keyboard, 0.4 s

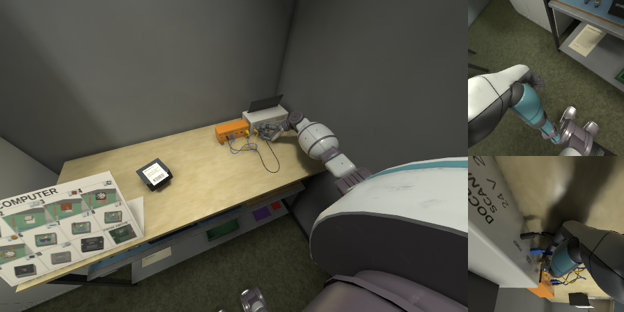R 155 650 781, -92 9 37, 1 98 -20, 0, tips 19 44 152, 24 72 155, 9 55 82. L -234 845 -151, 47 88 7, 88 -47 6, 119, tips 21 14 152, 30 -130 154, 6 -130 154. Base. Head -31 49. Camera 1496, 0 75 66, 100 0 0

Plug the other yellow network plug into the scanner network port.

R> z9 thumb 0 -6 1 index -1 6 1 middle 0 0 4
